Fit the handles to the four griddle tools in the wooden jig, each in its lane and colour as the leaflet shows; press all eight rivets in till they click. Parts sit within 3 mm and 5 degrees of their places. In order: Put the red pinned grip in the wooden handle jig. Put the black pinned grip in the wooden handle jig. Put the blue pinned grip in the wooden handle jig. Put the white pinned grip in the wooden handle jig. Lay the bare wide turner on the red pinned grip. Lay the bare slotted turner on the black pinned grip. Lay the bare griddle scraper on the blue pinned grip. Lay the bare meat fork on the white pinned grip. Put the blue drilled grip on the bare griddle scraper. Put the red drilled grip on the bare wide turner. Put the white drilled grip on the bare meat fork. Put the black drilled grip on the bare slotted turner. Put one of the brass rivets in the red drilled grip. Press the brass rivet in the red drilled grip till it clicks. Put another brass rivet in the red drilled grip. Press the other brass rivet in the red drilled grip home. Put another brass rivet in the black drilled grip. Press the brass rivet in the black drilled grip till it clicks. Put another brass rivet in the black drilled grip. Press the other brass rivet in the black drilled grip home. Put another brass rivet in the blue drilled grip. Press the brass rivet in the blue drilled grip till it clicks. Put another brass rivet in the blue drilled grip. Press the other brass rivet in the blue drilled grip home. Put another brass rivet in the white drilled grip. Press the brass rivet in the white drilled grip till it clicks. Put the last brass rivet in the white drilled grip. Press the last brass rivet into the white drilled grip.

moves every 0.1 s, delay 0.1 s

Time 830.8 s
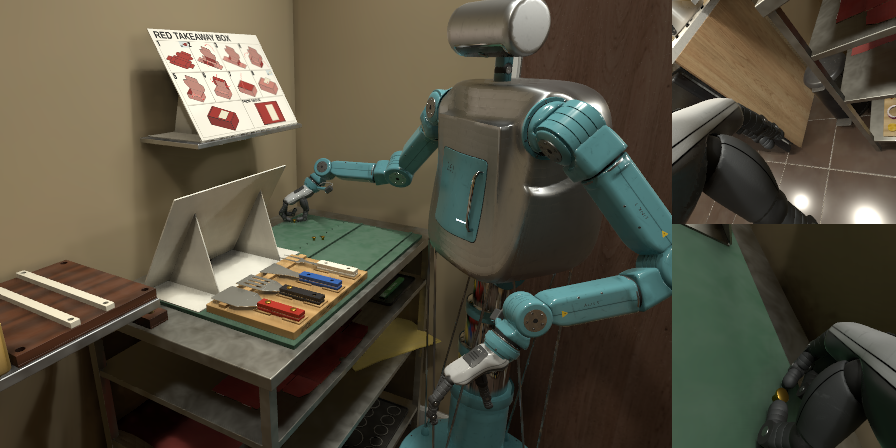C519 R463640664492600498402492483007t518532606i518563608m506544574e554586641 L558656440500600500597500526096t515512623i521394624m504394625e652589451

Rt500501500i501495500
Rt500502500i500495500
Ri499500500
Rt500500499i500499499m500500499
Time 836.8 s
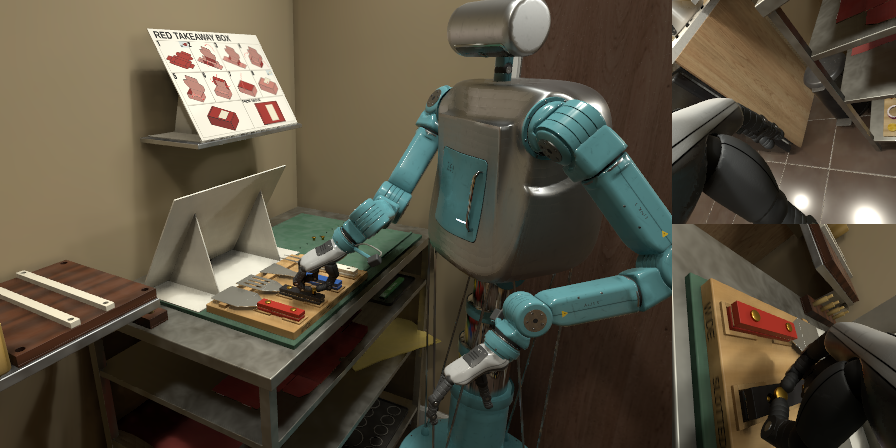C519 R487629506486596523403491480002t518534606i519557607m507545564e538593569 L558656440500600500597500526096t515512623i521394624m504394625e652589451

hold
R500501500
R500502500e495498502
R500502499e493496502
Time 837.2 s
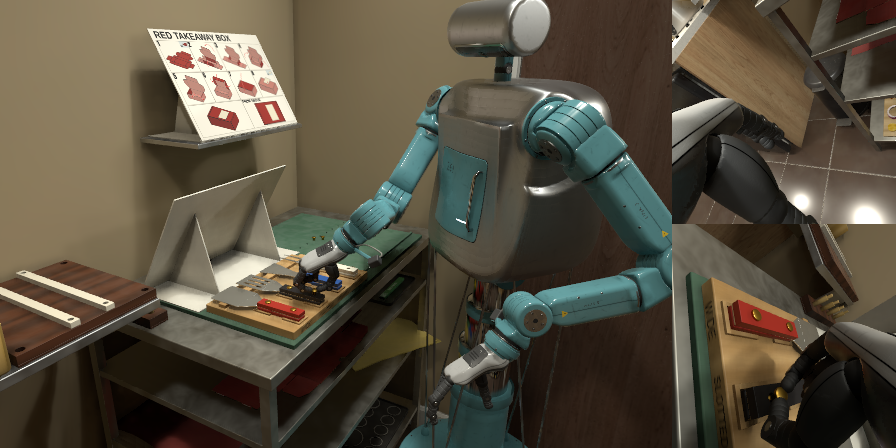C519 R487629506486596523403491480002t518534606i519557607m507545564e538593569 L558656440500600500597500526096t515512623i521394624m504394625e652589451

Re493496502
hold
R500501499499500500500e494497502
R500500500496500499500e492497508
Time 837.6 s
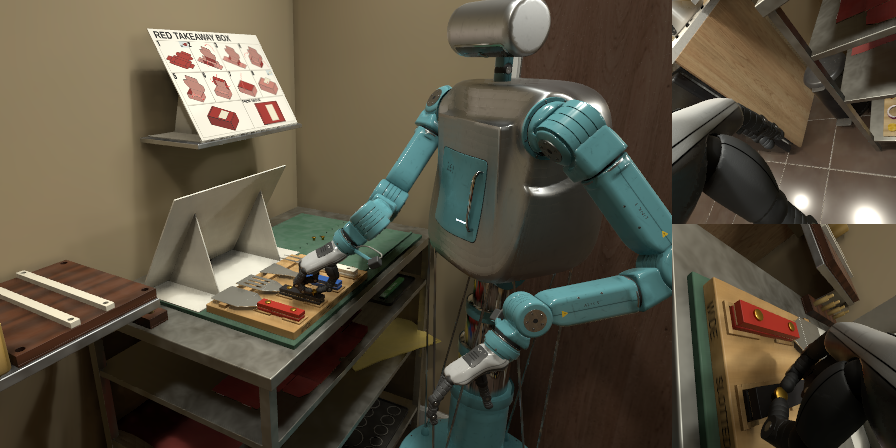C519 R487630505486596523402491480002t518534606i519557607m507545564e535592570 L558656440500600500597500526096t515512623i521394624m504394625e652589451

R499500501492500498500e495501513
R500501501488500498500
R500502502486500498500
R499501502487500498500
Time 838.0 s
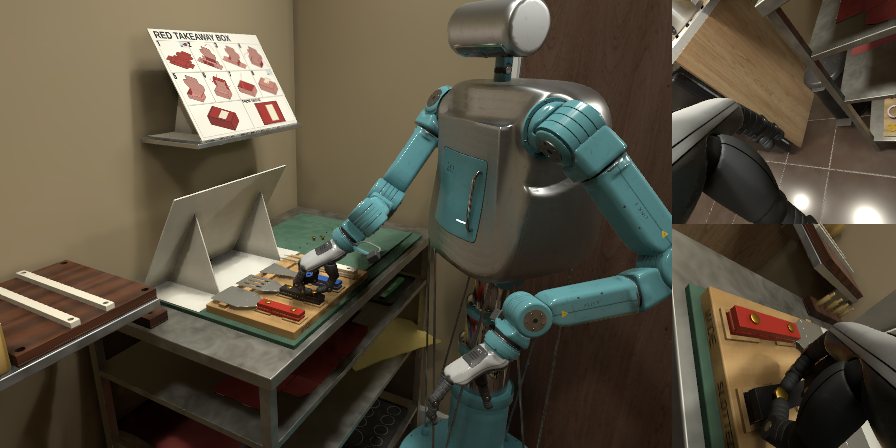C519 R487630505488598513402491481002t518534606i519557607m507545564e534593575 L558656440500600500597500526096t515512623i521394624m504394625e652589451

R499501502490500498500
R500501502
hold
hold
